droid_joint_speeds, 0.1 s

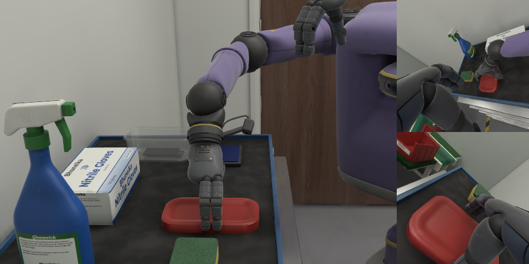R joints 93 17 -97 53 102 -44 -14, 678 -90 977, 3 3 -100, 71 71 4, 83, tips 17 -26 95, 26 106 98, 7 106 98. L joints 123 8 -80 91 81 -99 81, 468 -27 1248, 0 0 -100, -100 0 0, 83, tips 17 11 104, 26 -92 107, 7 -92 107. Torso joints 352. Camera 1153 491 1391, -57 -75 -34, -78 62 -5

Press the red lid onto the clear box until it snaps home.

[0.00, 0.00, 0.00, 0.00, 0.00, 0.00, 0.00, 0.00, 0.000, 0.010, -0.004, 0.000, -0.038, 0.023, 0.000, -0.028, 0.023, 0.00, 0.00, 0.00, 0.00, 0.00, 0.00, 0.00, 0.00, 0.000, 0.000, 0.000, 0.000, 0.000, 0.000, 0.000, 0.000, 0.000, 0.000]
